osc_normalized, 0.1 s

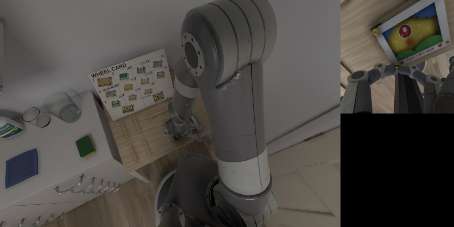R 292 244 56, 0 0 -100, 29 -96 0, 2, tips 0 -14 158, 30 124 157, 0 11 160, -30 124 157. Base. Head 20 62. Camera 0 179 861, 44 16 -88, 35 -94 0

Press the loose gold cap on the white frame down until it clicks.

[-0.002, -0.003, -0.022, 0.000, 0.000, 0.000, 0.96, 0.000, 0.000, 0.000, 0.000, 0.000, 0.000, 0.000, 0.000, 0.000, 0.000, 0.000, 0.000, 0.000, 0.000, 0.000, 0.000, 0.000]
